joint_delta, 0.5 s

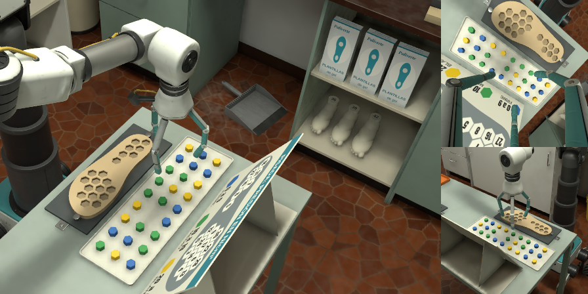R joints 87 26 -105 110 82 -76 -10, 508 -14 153, 0 0 -100, -9 100 0, 102, tips 0 -56 200, 50 29 200, -50 29 200. Torso joints 478. Camera 979 -755 1143, -29 61 -74, 86 51 9

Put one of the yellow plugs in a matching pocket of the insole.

R445482466456440546467457t500523500i480489500m519489500 T499
